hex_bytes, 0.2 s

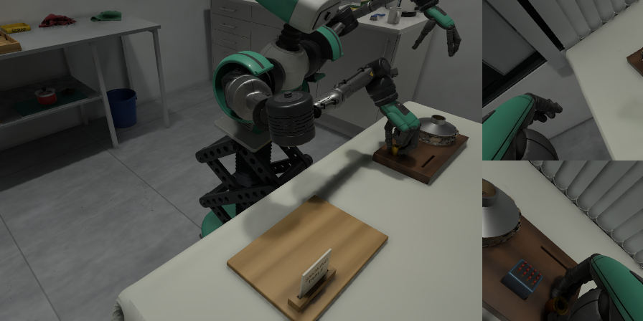R 432 501 797, 1 100 -2, 76 -2 -65, 15, tips 15 27 124, 24 57 126, 7 57 126, -10 43 56, -22 42 51. L 662 349 1192, 0 100 0, -79 -1 62, 96, tips 15 12 123, 21 -106 124, 4 -106 125, -13 -107 122, -28 -104 102. Base. Camera 1448, 0 57 82, 100 -1 0

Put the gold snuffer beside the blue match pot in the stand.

800800800800800800F917E871F84081586482780C86C836800800800800800800800800800800800800000800800800800800800800800800800800800800800800800800800
